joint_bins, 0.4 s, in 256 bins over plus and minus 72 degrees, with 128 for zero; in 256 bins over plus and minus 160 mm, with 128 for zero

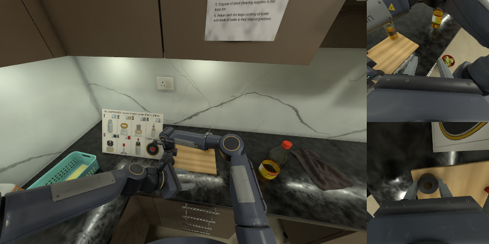R joints -5 72 49 68 115 -80 -17, 531 59 27, 0 0 -100, 98 -20 0, 51. L joints -13 1 16 136 61 20 84, 316 -31 210, 29 -76 -58, -93 -37 2, 52. Torso joints 510. Base. Camera 60 -3 679, 80 -3 -59, -4 -100 0

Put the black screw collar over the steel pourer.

129 124 130 128 129 125 122 104 129 131 128 127 133 127 122 121 128 128 128 128
